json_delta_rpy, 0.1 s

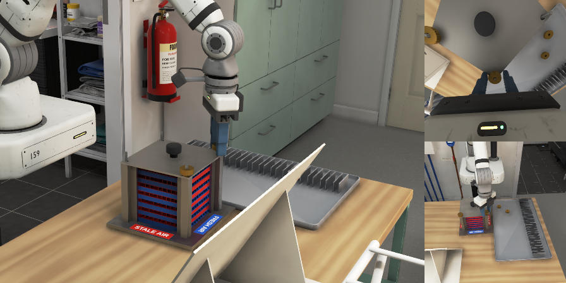R 583 66 157, -1 0 -100, -69 72 0, 35. Base. Camera 1181 -1059 643, -45 82 -35, 87 49 3

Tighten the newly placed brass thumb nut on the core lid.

{"arm": {"rotation": {"roll": 0.0, "pitch": 0.0, "yaw": 11.0}, "grip": 0.38}}
